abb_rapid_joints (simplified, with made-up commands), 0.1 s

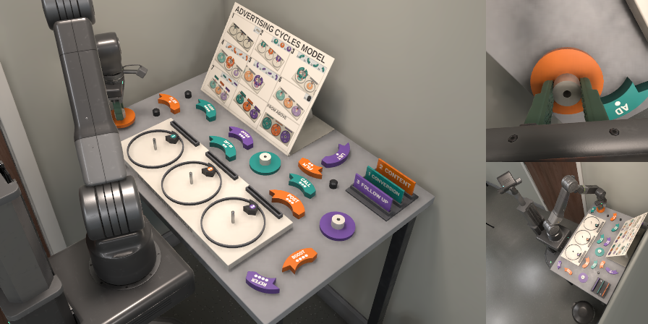R joints -68 48 80 0 52 102, 323 478 36, 0 0 -100, -55 -83 0, 30. Torso joints 468. Base. Camera -210 -767 1040, 46 57 -68, 77 -63 0
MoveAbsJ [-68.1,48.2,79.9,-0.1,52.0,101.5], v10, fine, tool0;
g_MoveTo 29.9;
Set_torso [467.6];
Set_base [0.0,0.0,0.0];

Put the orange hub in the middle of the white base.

MoveAbsJ [-67.5,43.5,81.2,-0.1,55.3,100.9], v200, fine, tool0;
g_MoveTo 0.3;
Set_base [0.0,-0.1,0.0];
